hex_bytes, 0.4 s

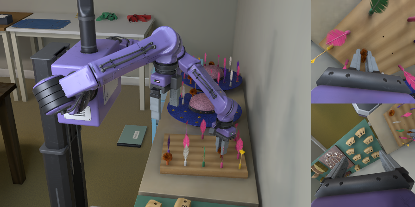R 31 526 1002, 0 100 0, 54 0 84, 94. L 284 900 1329, 0 100 0, -61 0 79, 19. Base. Camera 965, 0 45 89, 100 0 0

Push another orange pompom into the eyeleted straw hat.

80080080080080080000076E88557D800800800E42800800800
